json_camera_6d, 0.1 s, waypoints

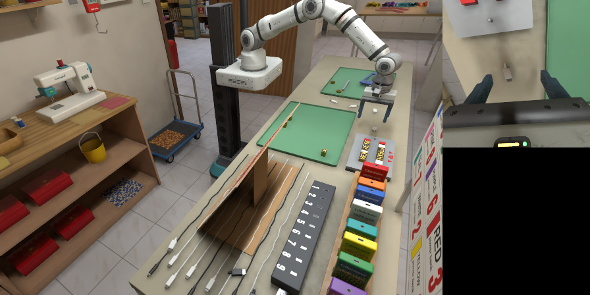R 642 -130 1050, 8 81 58, -83 -27 49, 84. Base. Camera 642, -9 -80 -59
{"arm": {"position": [0.642, -0.130, 1.050], "rotation": [-0.554, 0.523, -0.647, -0.828, -0.269, 0.491], "gripper": 0.084}, "base": [0.000, 0.000, 0.000]}

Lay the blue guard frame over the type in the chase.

{"arm": {"position": [0.674, -0.167, 1.096], "rotation": [-0.519, 0.542, -0.662, -0.850, -0.247, 0.464], "gripper": 0.110}, "base": [0.001, 0.000, 0.000]}
